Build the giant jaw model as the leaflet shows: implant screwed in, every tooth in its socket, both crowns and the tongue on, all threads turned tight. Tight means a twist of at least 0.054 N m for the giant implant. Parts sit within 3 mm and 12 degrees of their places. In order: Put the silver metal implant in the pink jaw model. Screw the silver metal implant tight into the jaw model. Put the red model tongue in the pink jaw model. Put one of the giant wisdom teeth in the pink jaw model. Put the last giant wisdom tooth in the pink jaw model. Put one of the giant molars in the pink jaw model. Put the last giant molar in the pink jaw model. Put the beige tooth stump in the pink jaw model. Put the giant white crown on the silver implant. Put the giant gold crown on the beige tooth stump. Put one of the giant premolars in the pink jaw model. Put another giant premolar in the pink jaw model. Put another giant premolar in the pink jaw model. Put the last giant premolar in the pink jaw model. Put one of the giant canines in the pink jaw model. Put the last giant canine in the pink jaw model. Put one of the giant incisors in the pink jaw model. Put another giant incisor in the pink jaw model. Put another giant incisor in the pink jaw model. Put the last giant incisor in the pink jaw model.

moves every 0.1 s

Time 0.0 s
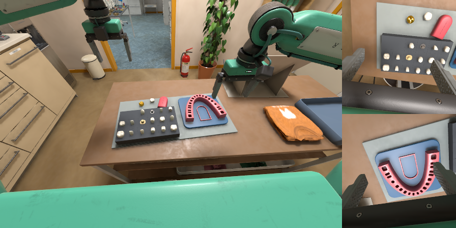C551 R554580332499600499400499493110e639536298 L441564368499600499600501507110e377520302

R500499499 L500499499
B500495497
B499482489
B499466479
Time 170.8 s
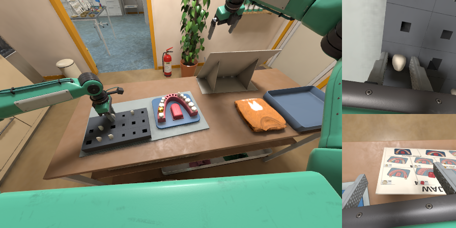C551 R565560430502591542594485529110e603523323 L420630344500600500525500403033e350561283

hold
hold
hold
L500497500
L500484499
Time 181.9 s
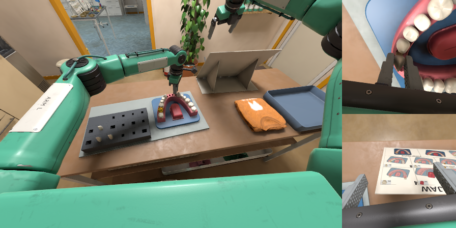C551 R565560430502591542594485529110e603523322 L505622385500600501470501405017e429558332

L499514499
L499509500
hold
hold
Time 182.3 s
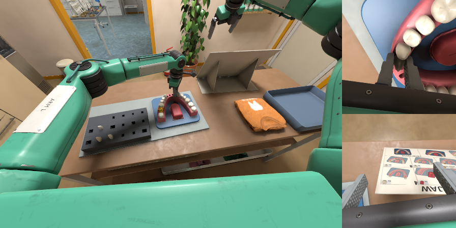C551 R565560430502591542594485529110e603523323 L505626386500600501470500405017e429561332

hold
L499500500500500500516
hold
hold
L499498498
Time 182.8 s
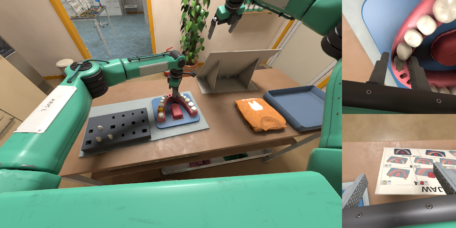C551 R565560430502591542594485529110e603523322 L505627386500600500470500405033e429561332

L499490498
L499475498
L492468492500498500500
L480470481500495500500
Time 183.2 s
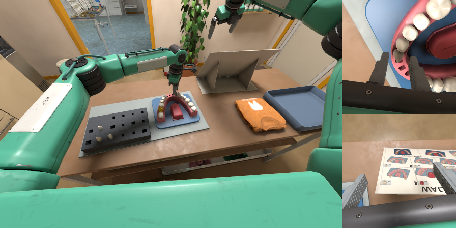C551 R565560430502591542594485529110e603523322 L504619384499600500471500404033e427557331

L469480472500493500500e460488494
L463493466500492500500e454491491
L460502463500492500500
L460505463499492499500
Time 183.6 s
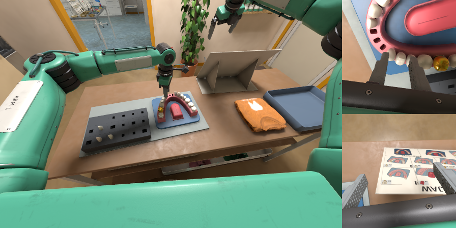C551 R565560430502591542594485529110e603523322 L490615372500600502482501402033e408553328

L460504463499492500500
L460504462499492500500
L460504462499492500500e457500479
L459505462499492500500
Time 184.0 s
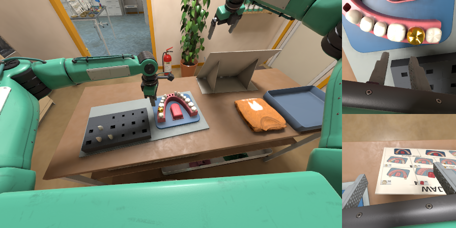C551 R565560430502591542594485529110e603523322 L474616356500600501493501400033e388554319

L459504462499491500500
L460504462499491500500
L460505463499492500500
L460505463499492500500
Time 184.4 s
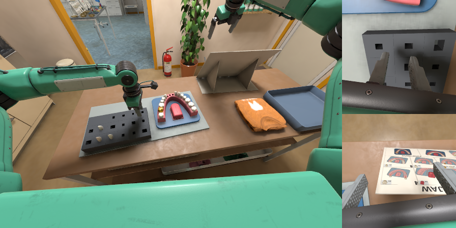C551 R565560430502591542594485529110e603523322 L457618341500600501506501400033e371555307

L460505463500492500500e464502464
L460504462500492501500e465499461
L461504462499492501500
L461504463499492500500
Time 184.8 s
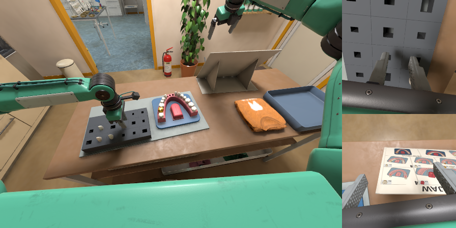C551 R565560430502591542594485529110e603523323 L441620326500600501517501402033e355555290

L464503467499493500500
L470503472500495500500
L480502481
L492501491
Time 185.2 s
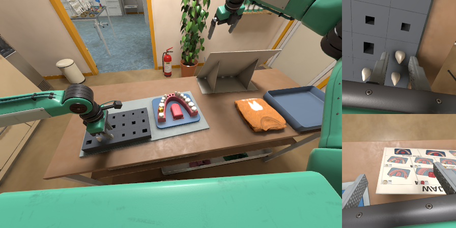C551 R565560430502591542594485529110e603523323 L428622314500600501525501403033e345558273

L499500497
hold
L500499499499499500500
hold
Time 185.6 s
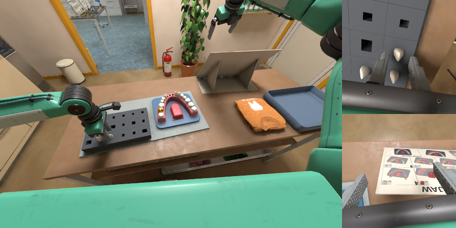C551 R565560430502591542594485529110e603523323 L428622314500600500525500403033e345558272

hold
L501509500
L501517500
L500519499
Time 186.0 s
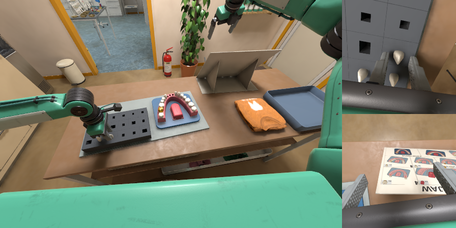C551 R565560430502591542594485529110e603523323 L428625314500600500525500403033e345559273

L500514499
L500508499
hold
hold
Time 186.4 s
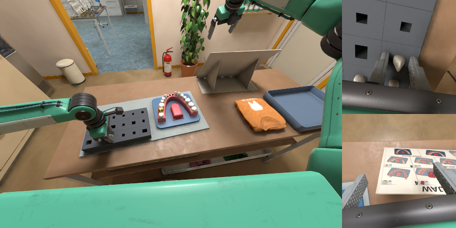C551 R565560430502591542594485529110e603523323 L428630314500600500525500403033e345561273

hold
L501499499500500500467
hold
hold
hold
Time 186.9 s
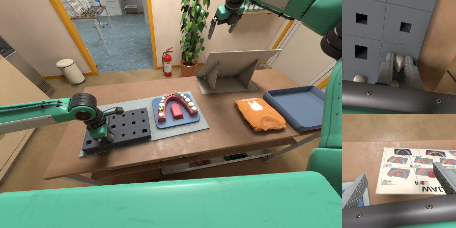C551 R565560430502591542594485529110e603523323 L428629314500600500525500403017e345561273

L500491499
L500476499e500488499
L504462503501498500500
L511456510500496500500
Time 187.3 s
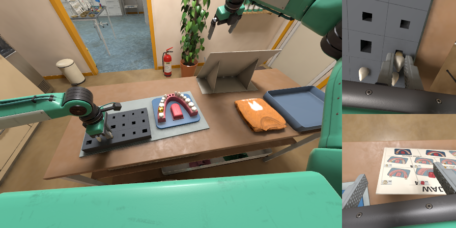C551 R565560430502591542594485529110e603523323 L428621314500600501526501404017e345557273

L521465520500493501500
L531481531500492501500
L537493538500491500500
L539497540500491499500e534493547
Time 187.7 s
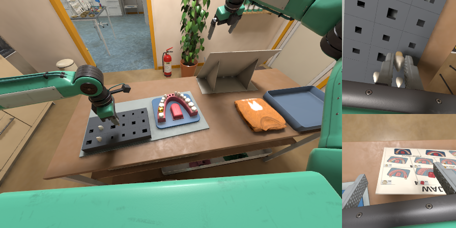C551 R565560430502591542594485529110e603523323 L439612326499600500537500407017e355553289

L539497539500491499500
L539496539501491500500
L538496539501491500500
L538497540501491500500
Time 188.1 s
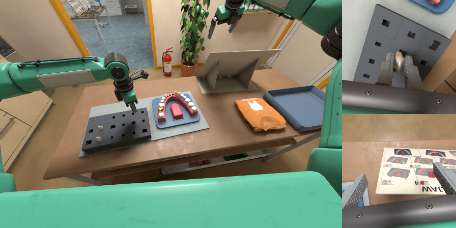C551 R565560430502591542594485529110e603523323 L455610343499600500549500413017e371550307

L538498540501491499500
L538498539501491499500e543498529
L538497539501491500500e545498527
L538497540501491500500e547499525
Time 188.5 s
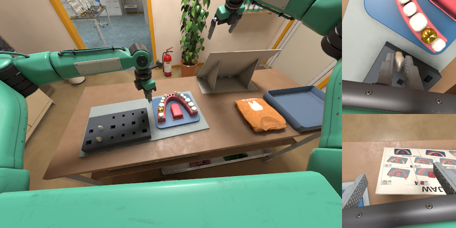C551 R565560430502591542594485529110e603523322 L472609360499600500560500420017e389549319

L538498540501491499500e547502522
L538498540501491499500e550502520
L533499536501492500500
L528501530501494500500
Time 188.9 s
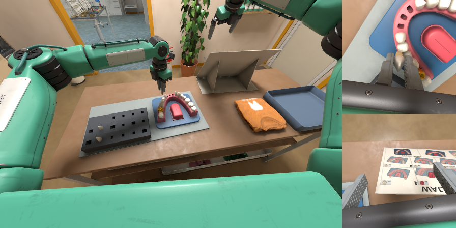C551 R565560430502591542594485529110e603523322 L487609377500600499569500428017e408549327

L518502520501496500500
L507501509
hold
hold
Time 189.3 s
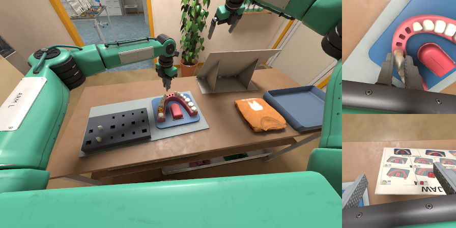C551 R565560430502591542594485529110e603523322 L492610382499600500572500431017e415550329

hold
hold
L500507500
L501514500
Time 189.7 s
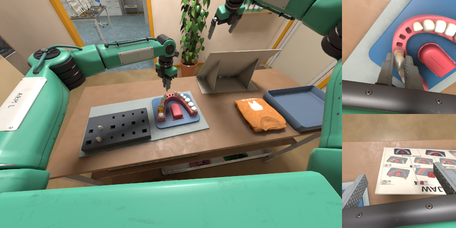C551 R565560430502591542594485529110e603523322 L492611382499600500572501431017e415551329

L500519500
L500518500
L499515499
L499513499
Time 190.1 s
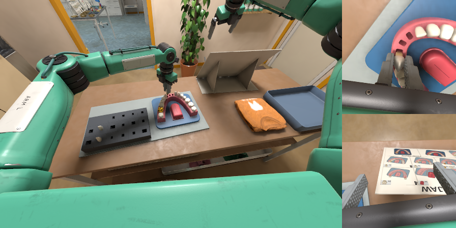C551 R565560430502591542594485529110e603523322 L492618382499600500572500430017e416555330

L499514499e501507500
L499516499e503508501
L499515499e503509501
L499512500501500499500e502508501
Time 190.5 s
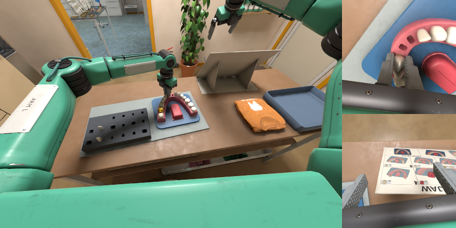C551 R565561430502591542594485529110e603523322 L492625382499600500572500430017e416559330

L499506500
hold
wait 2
L499499499
hold
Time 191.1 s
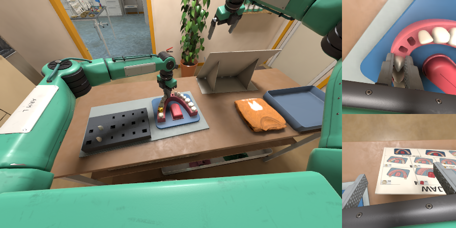C551 R565560430502591542594485529110e603523322 L492627382500600501572500430017e416559330

hold
hold
L499499499500500500516
hold
hold
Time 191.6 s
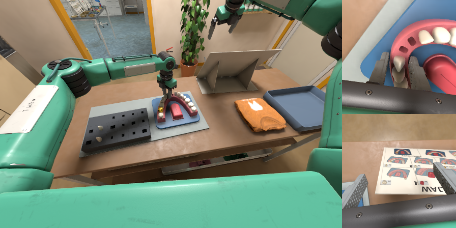C551 R565560430502591542594485529110e603523322 L492627382500600500572500430033e416559330

L500499499
L500498499
L499487499
L498472498500501500500
L487467491500503500500
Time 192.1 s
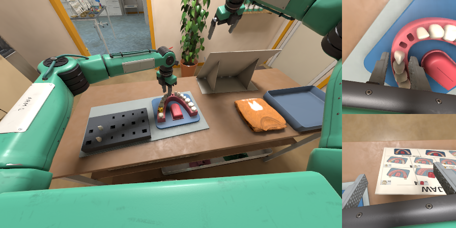C551 R565560430502591542594485529110e603523322 L492620382500600500571500430033e415556330

L472473480500507500500
L459485472500508500500e455490486
L454497468500509500500e452496483
L453504467500509500500e452499480
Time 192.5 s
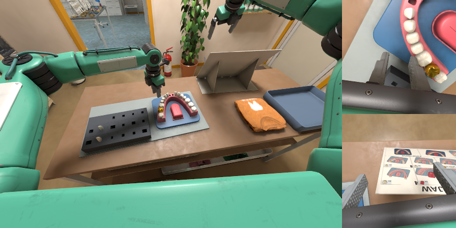C551 R565560430502591542594485529110e603523322 L476615371500600501562501422033e398552324

L453505467500509500500
L453505467499509501500
L453505467499509501500
L453505467499509500500
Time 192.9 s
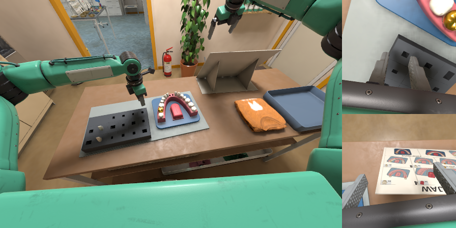C551 R565560430502591542594485529110e603523322 L456617357500600501551501414033e378553313

L453505467499508500500
L453505467500508500500e459502462
L454504467500509501500
L454504467500509501500
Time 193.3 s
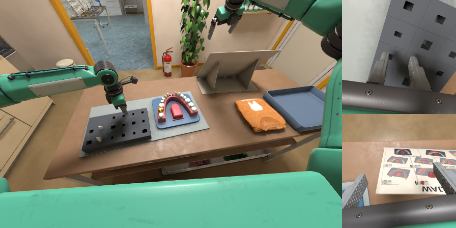C551 R565561430502591542594485529110e603523323 L437619344500600501540501408033e360554297

L454505466499509500500
L453504467499509500500
L454503468500509501500
L461503472500507501500
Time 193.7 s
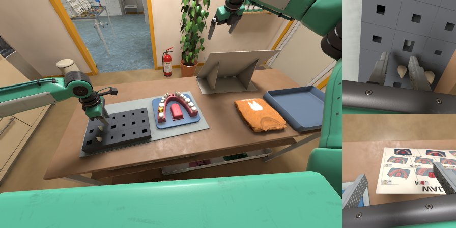C551 R565561430502591542594485529110e603523323 L418621330500600501528501404033e346557275

L469503477499504500500
L482502486499502500500
L493500494
hold
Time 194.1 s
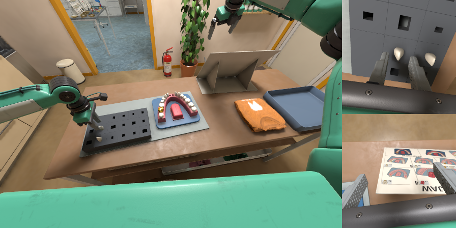C551 R565561430502591542594485529110e603523323 L411622326500600500525500403033e342558264

hold
hold
hold
L500509499e502499504
L500518499
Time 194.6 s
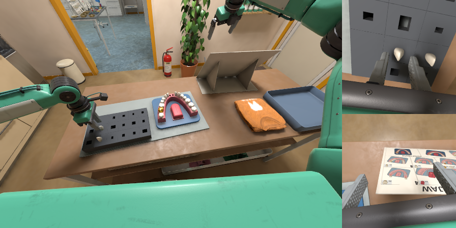C551 R565561430502591542594485529110e603523323 L411623326500600500525500403033e342558265

L500520499
L501516499
L501508500
hold
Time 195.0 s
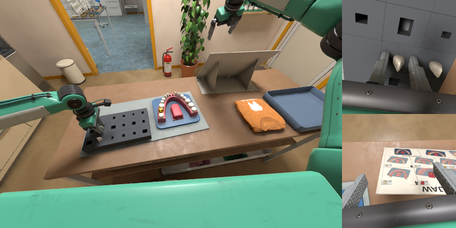C551 R565561430502591542594485529110e603523323 L411631326500600500525500403033e342560265

L500499499
hold
L500499499501500500467
hold
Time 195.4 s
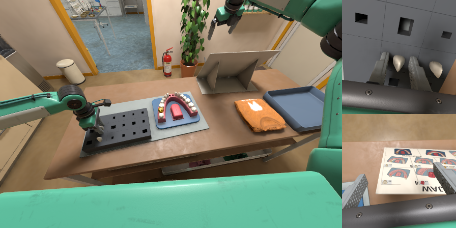C551 R565561430502591542594485529110e603523323 L411631326500600501525501403033e342560265

hold
hold
hold
hold
hold
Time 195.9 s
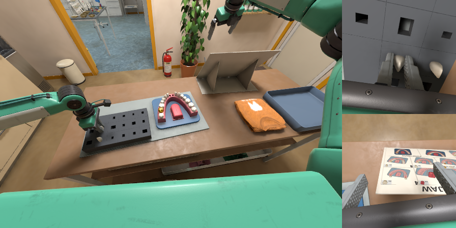C551 R565561430502591542594485529110e603523323 L411631326500600501525501403018e342560265

hold
L501496499
L501483499
L502468500
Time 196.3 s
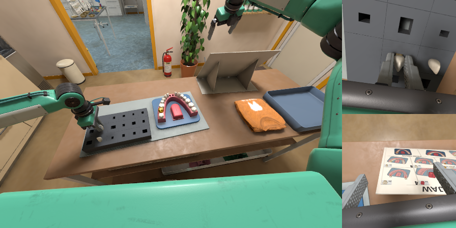C551 R565561430502591542594485529110e604523323 L411626326500600501525501403017e342560264

L509458504499501500500
L520458511499502500500e510485525
L533472521500503501500e518486542
L542488528500503501500e525490552
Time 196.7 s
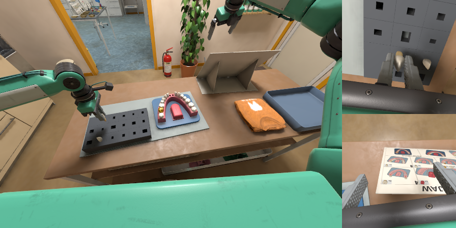C551 R565561430502591542594485529110e603523323 L421613332499600501522501403017e346554274

L548497531500503500500e532492556
L548498531500503499500e536494553
L548496530500503500500e538495550
L547496530501503500500e538497545
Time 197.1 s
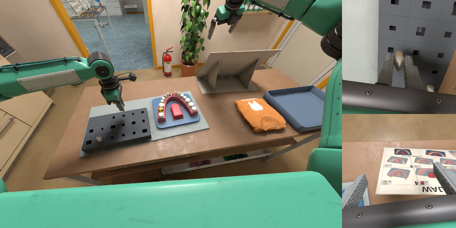C551 R565560430502591542594485529110e603523323 L441611346499600500518500402017e360551295

L547497530501503500500e542498543
L547498531501503499500e543499539
L548497531501503499500e545498536
L547497530501503500500
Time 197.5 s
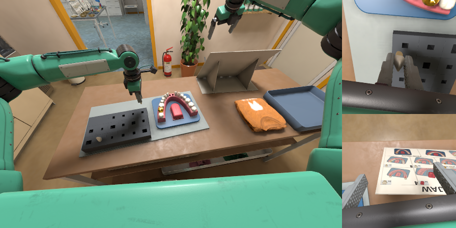C551 R565560430502591542594485529110e603523322 L461610359500600500514500401017e377549312

L547497530501503500500
L547497531501503499500
L546497531501503499500
L546498531501503500500e554501522
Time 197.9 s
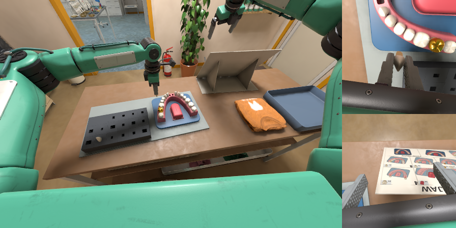C551 R565560430502591542594485529110e603523322 L480609372500600500509500400017e398550324

L546499531501503500500e556501519
L545499530501503500500e556503515
L538500526501503500500e551504511
L528501520
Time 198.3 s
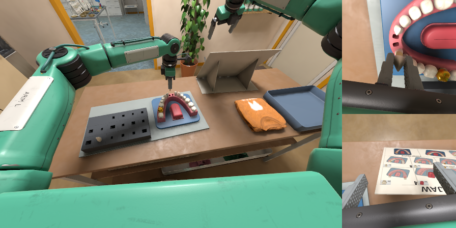C551 R565560430502591542594485529110e603523322 L498610384499600500505500400017e420550330

L515501511501501499500
hold
L498499500
hold
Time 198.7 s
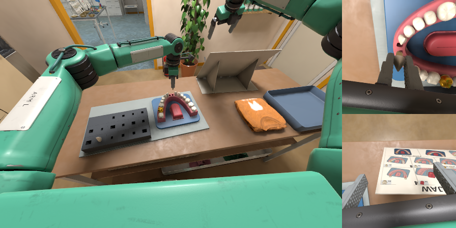C551 R565560430502591542594485529110e603523322 L501610386500600501505501400017e425551331

L499500499
L499507499
L498514499
L497517498
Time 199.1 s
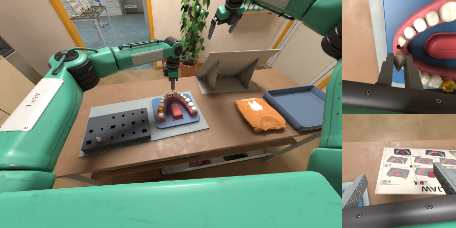C551 R565560430502591542594485529110e603523322 L500614386500600500505500400017e425553331

L498517499
L499515499
L499513499
L499514499
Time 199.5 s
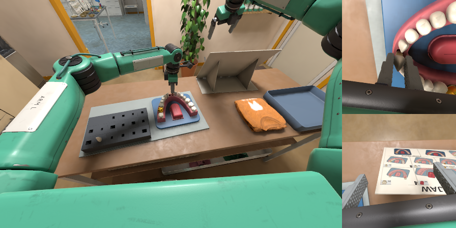C551 R565560430502591542594485529110e603523322 L500621386500600500505500400017e425557331

L499516499
L499515499
L499512500e503506501
L499506500e503503501
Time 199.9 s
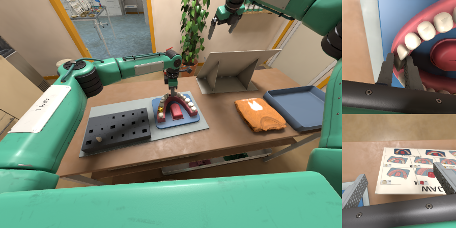C551 R565560430502591542594485529110e603523322 L500627386500600500504500400017e425560331

Le503501500
hold
hold
L499500500500500500516
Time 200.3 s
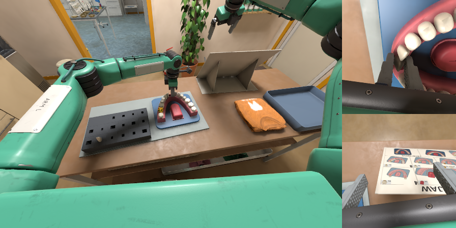C551 R565561430502591542594485529110e603523323 L500627386500600500504500400017e425560331

hold
hold
hold
L499496499
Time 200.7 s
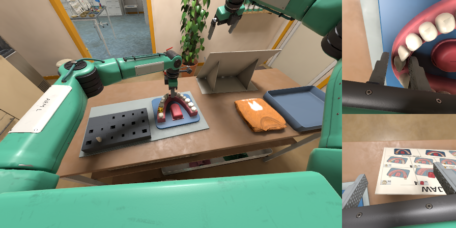C551 R565561430502591542594485529110e603523322 L500627386500600500504500400033e426560331

L498482499
L496468496
L485467485501498500500
L472476473500497500500e463484493
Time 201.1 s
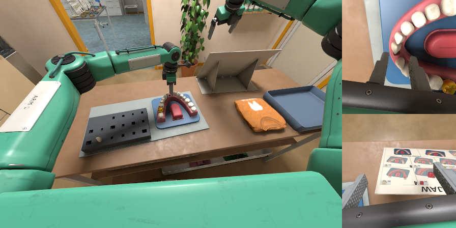C551 R565561430502591542595485529110e603523322 L496617382500600501506501400033e421555331

L460488466500497500500e451490489
L456498462500497500500e448497486
L455504461499497500500e449499483
L455504460499497500500
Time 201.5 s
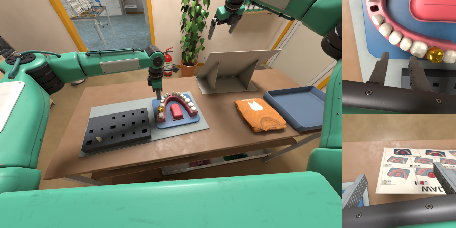C551 R565560430502591542594485529110e603523322 L479615367500600501510501401033e400551325

L456504460499497500500
L456504460499497500500
L456504461499497500500
L455504461499497500500
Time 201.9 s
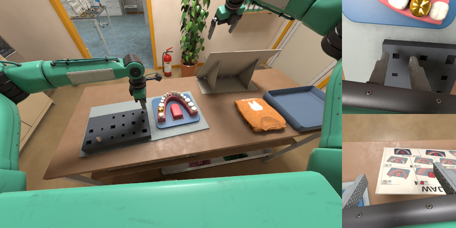C551 R565560430502591542594485529110e603523322 L461617351500600501515501401033e379552314

L456505460499497500500e457503466
L456505460499497500500e459502463
L456505461500497501500e462502461
L456504461500497501500e463503457
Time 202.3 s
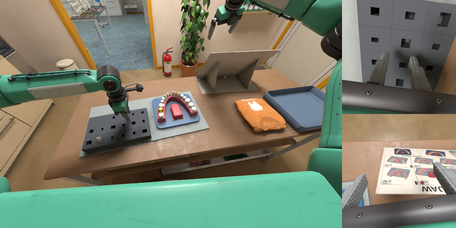C551 R565561430502591542594485529110e603523323 L443619335500600502519502402033e361553298

L456504461499497500500
L457504461499497500500
L456504461499497500500
L458504461500497500500
